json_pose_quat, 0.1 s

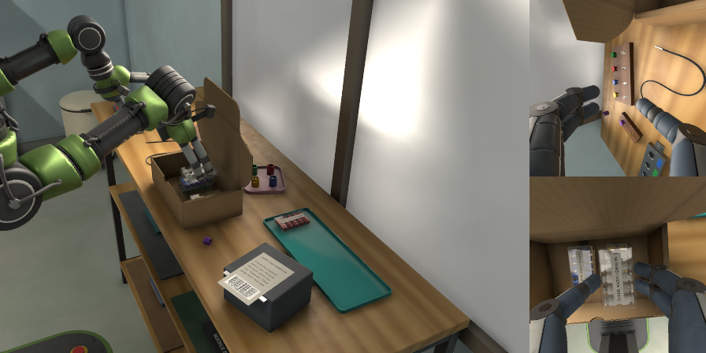R 471 -42 104, 33 -3 -94, 0 -100 4, 38, tips 0 -28 145, 12 27 146, -12 27 147. L 454 221 161, 81 0 -59, -59 0 -81, 44, tips 0 32 145, 12 -30 146, -12 -30 146. Base. Camera 117 -989 682, 42 75 -51, 88 -47 3
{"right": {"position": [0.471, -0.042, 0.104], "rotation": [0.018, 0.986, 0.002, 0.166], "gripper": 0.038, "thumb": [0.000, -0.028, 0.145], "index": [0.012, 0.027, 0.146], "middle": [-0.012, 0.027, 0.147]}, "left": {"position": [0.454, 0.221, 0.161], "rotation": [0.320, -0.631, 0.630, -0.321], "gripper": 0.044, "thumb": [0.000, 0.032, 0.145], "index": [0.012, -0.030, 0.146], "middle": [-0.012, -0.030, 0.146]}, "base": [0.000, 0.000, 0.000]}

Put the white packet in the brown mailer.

{"right": {"position": [0.475, -0.042, 0.089], "gripper": 0.023, "thumb": [0.000, -0.023, 0.144], "index": [0.012, 0.022, 0.145], "middle": [-0.012, 0.022, 0.146]}, "left": {"gripper": 0.045, "index": [0.012, -0.030, 0.147], "middle": [-0.012, -0.030, 0.147]}}
